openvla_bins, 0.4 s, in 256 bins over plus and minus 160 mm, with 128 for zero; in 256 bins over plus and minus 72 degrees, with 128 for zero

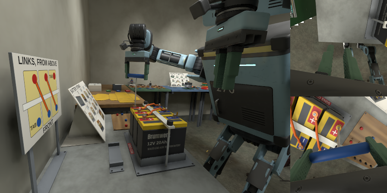R -44 -98 674, -5 98 20, -87 -14 47, 99. L 169 -29 292, -5 98 19, -11 -20 97, 20. Base. Camera 352, 5 -98 -19

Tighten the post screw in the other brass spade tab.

128 128 128 123 215 145 207 128 128 128 128 128 128 46 128 128 128
